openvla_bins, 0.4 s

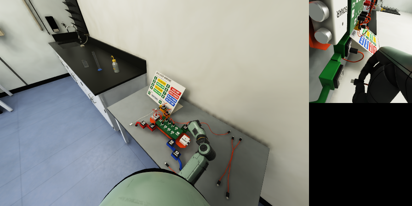R 339 172 798, 63 -14 77, -67 -61 43, 1, tips 22 40 128, 25 67 131, 8 54 76, -13 51 67. Base. Head 0 44. Camera 807, 0 -72 -69

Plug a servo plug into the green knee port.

128 138 138 130 126 123 0 128 128 128 128 128 128 128 128 128 128 128 128 128 128 128 128 128
